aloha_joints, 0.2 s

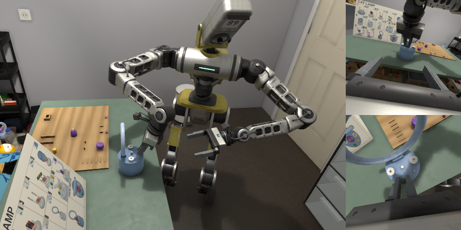R joints 91 28 -100 89 -104 99 -37, 489 -191 104, 6 -40 -91, -99 -14 0, 15. L joints 55 54 -86 118 28 -2 -148, 419 13 129, 40 -89 -21, -91 -41 -1, 110. Torso joints 350. Base. Camera 1208 40 798, -82 -13 -56, -22 97 9
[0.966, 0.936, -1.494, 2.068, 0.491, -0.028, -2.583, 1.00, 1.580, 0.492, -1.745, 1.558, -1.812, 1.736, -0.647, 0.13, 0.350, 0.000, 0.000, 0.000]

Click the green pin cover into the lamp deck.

[0.966, 0.937, -1.494, 2.068, 0.491, -0.028, -2.583, 1.00, 1.570, 0.504, -1.739, 1.554, -1.806, 1.719, -0.660, 0.00, 0.350, 0.000, 0.000, 0.000]
